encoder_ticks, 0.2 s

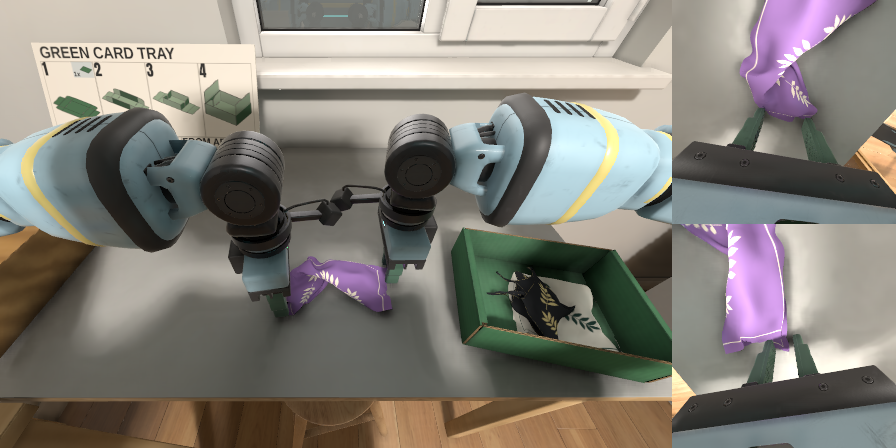R joints 133 28 -94 107 95 -88 -12, 486 -91 793, -1 -1 -100, 100 0 -1, 26. L joints 131 30 -91 115 95 -89 5, 442 85 794, -2 0 -100, -99 -17 2, 53. Torso joints 248. Base. Head 0 46. Camera 241 0 1149, 70 0 -72, 0 -100 0
3556,2372,976,3263,3131,1052,1908,26,3535,2385,1008,3360,3127,1037,2108,53,248,0,0,2048,2047,2569

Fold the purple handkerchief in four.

3552,2371,974,3260,3130,1053,1906,26,3532,2384,1006,3357,3127,1038,2105,53,247,0,0,2048,2047,2568
